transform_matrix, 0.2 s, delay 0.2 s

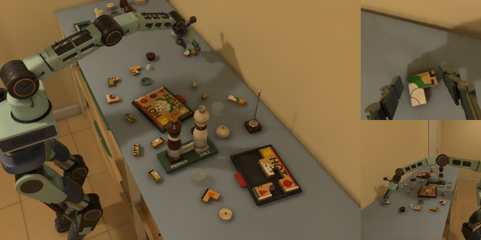R 832 245 40, 45 31 -84, 56 -83 0, 67. Base. Camera 97 -1152 1135, 30 63 -72, 90 -43 0
matrix: 0.693 0.561 0.452 0.832 0.468 -0.828 0.310 0.245 0.548 -0.003 -0.836 0.040; gripper: 0.067
base: 0.000 0.000 0.000

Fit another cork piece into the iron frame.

matrix: 0.692 0.561 0.454 0.832 0.468 -0.828 0.310 0.245 0.549 -0.002 -0.836 0.035
